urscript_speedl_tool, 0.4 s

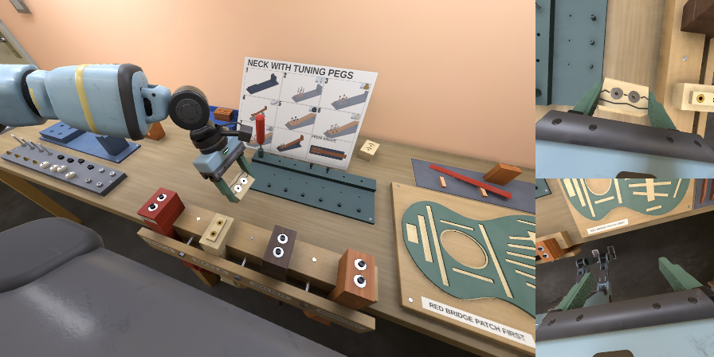R 403 143 -39, 0 100 0, 94 0 -34, 110. L -67 371 309, 37 92 -15, -45 4 -89, 70. Base. Head 20 48. Camera 446, 0 74 67, 100 0 0

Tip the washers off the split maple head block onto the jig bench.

speedl(in_tool([0.000, 0.000, 0.000, 0.00, 0.00, 0.00]), a=5) # right
rq_move(0) # right
speedl(in_tool([0.000, -0.001, 0.000, -0.01, 0.00, 1.95]), a=5) # left
rq_move(116) # left
set_base([0.000, 0.000, 0.000])
set_head([0.00, 0.00])
